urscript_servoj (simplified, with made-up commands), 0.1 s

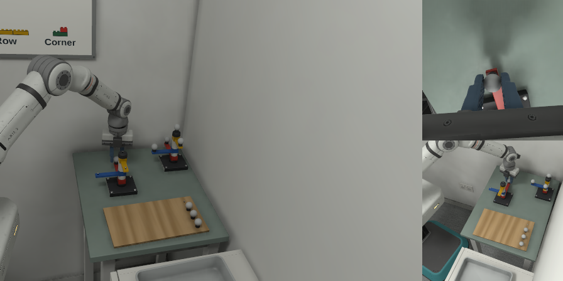R joints -52 51 79 1 51 142, 456 506 57, -1 1 -100, 100 -1 -1, 23. Torso joints 492. Camera 438 -899 968, 23 84 -49, 97 -18 14
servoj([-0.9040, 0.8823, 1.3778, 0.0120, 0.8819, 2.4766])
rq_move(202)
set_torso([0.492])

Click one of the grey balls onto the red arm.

servoj([-0.9038, 0.8815, 1.3756, 0.0122, 0.8856, 2.4764])
rq_move(171)
